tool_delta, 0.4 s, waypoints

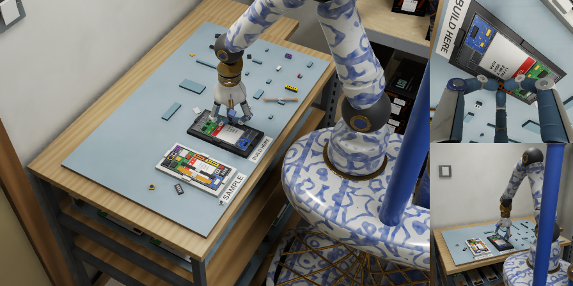R 7 1082 1070, 0 100 0, -89 0 46, 11, tips 0 -14 132, 12 6 132, -11 6 132. Base. Camera 1120, -2 74 67, 100 3 0

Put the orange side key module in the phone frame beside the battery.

R500500506500500500498t500499500i499500500m502500499 B500500500
